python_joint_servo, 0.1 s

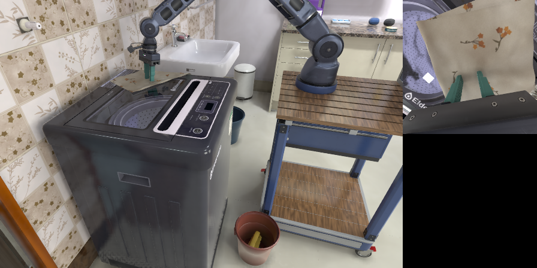R joints -8 44 22 84 -15 48 -26, 917 263 935, 7 12 -99, 86 -51 0, 33. Camera 322 1285 1391, 26 -78 -56, -95 -31 -1
arm.servo_j([-0.144, 0.776, 0.392, 1.470, -0.259, 0.836, -0.459])
arm.gripper.move(0.033)

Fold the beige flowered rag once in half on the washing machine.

arm.servo_j([-0.245, 0.815, 0.345, 1.387, -0.249, 0.860, -0.304])
